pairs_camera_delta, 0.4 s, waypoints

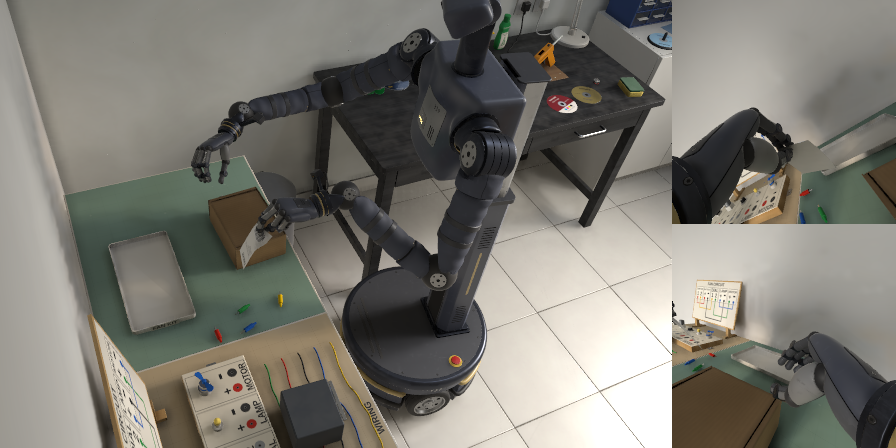R -336 -127 1786, -1 100 -2, -66 -2 -75, 30, tips 15 24 125, 21 69 125, 4 70 125, -13 70 122, -28 72 109. L -179 15 1583, -71 67 24, 56 32 76, 0, tips 15 -42 123, 23 -51 125, 6 -53 124, -11 -43 56, -22 -42 51. Base. Camera 1366, 8 -70 -71

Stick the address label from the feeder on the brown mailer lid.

R: position x=+0 y=+0 z=+0 rotation rx=+0.3 ry=+0.7 rz=-0.1 grip=-1 thumb thumb_x=+0 thumb_y=+0 thumb_z=+0 index index_x=+0 index_y=+0 index_z=+0 middle middle_x=-1 middle_y=+0 middle_z=+0 ring ring_x=+0 ring_y=+0 ring_z=+0 little little_x=+0 little_y=+0 little_z=+0 | L: position x=-43 y=-69 z=+69 rotation rx=+0.1 ry=+0.0 rz=+0.2 thumb thumb_x=+0 thumb_y=-11 thumb_z=-4 index index_x=-1 index_y=+6 index_z=-3 middle middle_x=+0 middle_y=+6 middle_z=-3 ring ring_x=+1 ring_y=+1 ring_z=+1 little little_x=+0 little_y=+0 little_z=+1 | base forward=+0 left=+0 turn_left=+0.0
